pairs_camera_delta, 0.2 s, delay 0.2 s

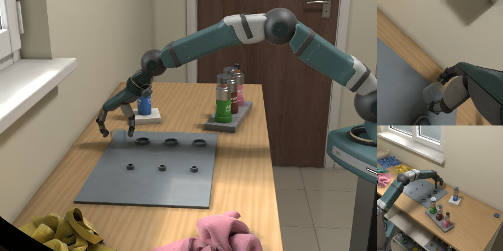R -208 20 1545, 1 93 36, -99 -3 10, 57, tips 15 11 124, 24 82 125, 6 83 125. Base. Camera 1411, -1 -94 -35

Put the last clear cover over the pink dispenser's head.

position x=+0 y=+1 z=+0 rotation rx=-0.1 ry=-0.1 rz=+0.0 grip=-11 thumb thumb_x=+0 thumb_y=+6 thumb_z=+0 index index_x=+0 index_y=-5 index_z=+0 middle middle_x=+0 middle_y=-5 middle_z=+0 | base forward=+0 left=+0 turn_left=+0.0
